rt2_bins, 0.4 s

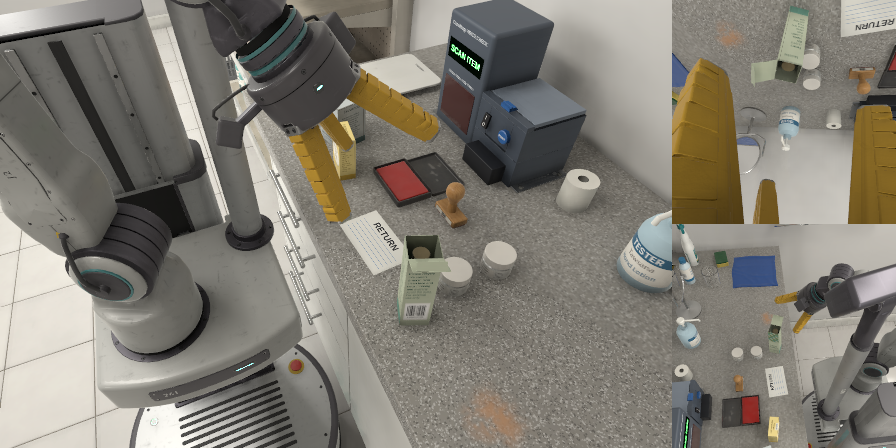R 196 301 285, 23 50 -84, -96 -2 -28, 101. Camera 514 141 582, -64 23 -73, 37 93 -4

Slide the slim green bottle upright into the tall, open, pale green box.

1 128 128 128 128 128 128 0
